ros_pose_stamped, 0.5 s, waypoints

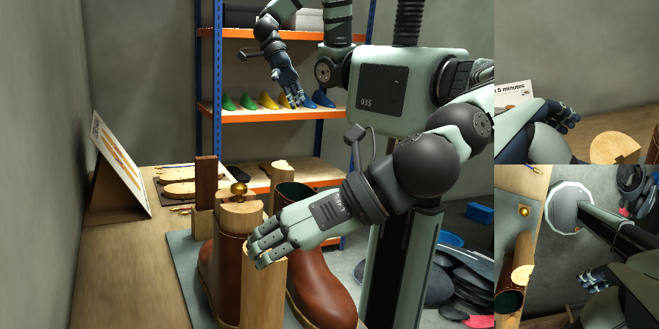R 340 -134 1198, 52 75 -42, -69 7 -72, 81, tips 13 -10 103, 18 89 104, 3 90 105, -11 90 102. L 696 274 1074, -2 -64 -77, -100 4 0, 62, tips 13 -2 104, 18 -77 105, 3 -77 105, -10 -77 102. Base. Camera 987 601 1325, -56 -77 -32, -82 58 3
right_pose: {position: {x: 0.3400, y: -0.1342, z: 1.1983}, orientation: {x: -0.680, y: 0.495, z: 0.014, w: 0.541}}
right_gripper: {position: 0.0806}
right_thumb: {thumb_x: 0.0126, thumb_y: -0.0104, thumb_z: 0.1033}
right_index: {index_x: 0.0177, index_y: 0.0890, index_z: 0.1043}
right_middle: {middle_x: 0.0033, middle_y: 0.0896, middle_z: 0.1053}
right_ring: {ring_x: -0.0105, ring_y: 0.0899, ring_z: 0.1022}
left_pose: {position: {x: 0.6959, y: 0.2741, z: 1.0744}, orientation: {x: 0.650, y: -0.678, z: 0.239, w: 0.246}}
left_gripper: {position: 0.0620}
left_thumb: {thumb_x: 0.0126, thumb_y: -0.0021, thumb_z: 0.1042}
left_index: {index_x: 0.0176, index_y: -0.0765, index_z: 0.1051}
left_middle: {middle_x: 0.0034, middle_y: -0.0769, middle_z: 0.1052}
left_ring: {ring_x: -0.0105, ring_y: -0.0771, ring_z: 0.1021}
base: {forward: 0.0000, left: 0.0000, turn_left: 0.000}

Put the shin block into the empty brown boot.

right_pose: {position: {x: 0.3395, y: -0.1343, z: 1.1984}, orientation: {x: -0.680, y: 0.495, z: 0.014, w: 0.541}}
left_pose: {position: {x: 0.6926, y: 0.2502, z: 1.0487}, orientation: {x: 0.650, y: -0.678, z: 0.239, w: 0.246}}
left_gripper: {position: 0.0616}
left_thumb: {thumb_x: 0.0127, thumb_y: -0.0035, thumb_z: 0.1042}
left_index: {index_x: 0.0176, index_y: -0.0751, index_z: 0.1051}
left_middle: {middle_x: 0.0034, middle_y: -0.0763, middle_z: 0.1052}
left_ring: {ring_x: -0.0105, ring_y: -0.0760, ring_z: 0.1021}
base: {forward: 0.0001, left: 0.0002, turn_left: 0.000}
